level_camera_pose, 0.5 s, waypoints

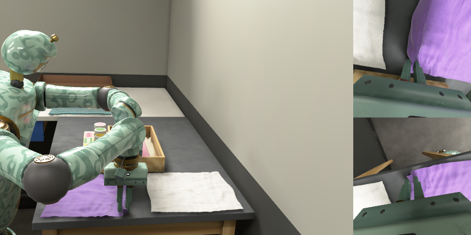R -109 567 1000, -3 100 -1, -98 -3 -19, 10. L -138 567 1196, -4 100 -1, -98 -4 -18, 9. Base. Camera 585, 2 29 96, 100 -6 0
R473642500497600499402497481010 L466642549496600499402496482009 B500500500

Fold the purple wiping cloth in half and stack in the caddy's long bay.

R473634500502600501402502481005 L465634549501600500402501482004
